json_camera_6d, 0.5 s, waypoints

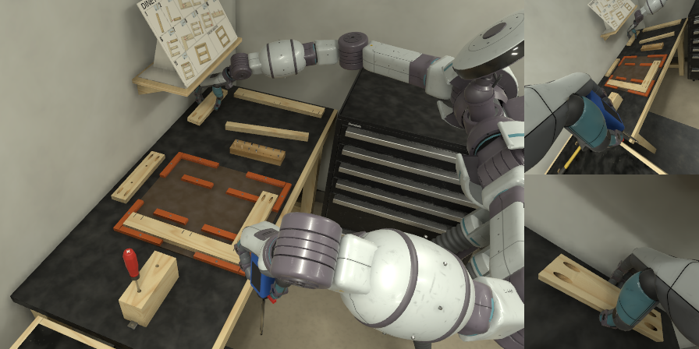R -234 -310 1998, -16 69 70, -91 -38 16, 52, tips 22 21 153, 30 93 154, 6 93 154. L 8 187 823, -3 74 67, 52 59 -62, 35, tips 24 -31 153, 29 -87 155, 5 -86 154. Base. Camera 1154, 3 -75 -66
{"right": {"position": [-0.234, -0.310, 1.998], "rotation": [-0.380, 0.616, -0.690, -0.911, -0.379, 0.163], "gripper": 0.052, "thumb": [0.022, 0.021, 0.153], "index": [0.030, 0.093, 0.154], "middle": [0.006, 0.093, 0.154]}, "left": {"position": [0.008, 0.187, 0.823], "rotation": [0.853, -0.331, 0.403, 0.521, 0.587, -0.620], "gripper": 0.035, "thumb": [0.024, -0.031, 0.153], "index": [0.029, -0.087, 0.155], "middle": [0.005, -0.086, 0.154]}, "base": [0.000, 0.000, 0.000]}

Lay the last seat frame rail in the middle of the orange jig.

{"right": {"position": [-0.194, -0.318, 1.944], "rotation": [-0.373, 0.605, -0.704, -0.902, -0.413, 0.123], "gripper": 0.037, "thumb": [0.024, 0.057, 0.144], "index": [0.030, 0.069, 0.148], "middle": [0.006, 0.080, 0.150]}, "left": {"position": [0.008, 0.186, 0.822], "rotation": [0.853, -0.330, 0.404, 0.521, 0.586, -0.620], "gripper": 0.020, "thumb": [0.025, -0.066, 0.142], "index": [0.029, -0.063, 0.148], "middle": [0.006, -0.074, 0.151]}, "base": [0.000, 0.000, 0.000]}
